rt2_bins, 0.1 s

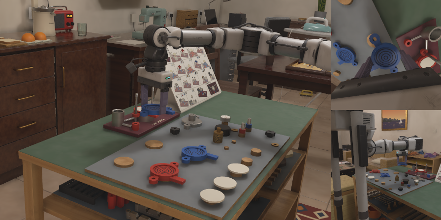R 781 214 121, 0 0 -100, 97 -25 0, 75. Base. Camera 153 1233 497, 47 -83 -31, -86 -51 6

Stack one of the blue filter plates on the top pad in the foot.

0 142 113 135 128 128 128 90 128 128 128
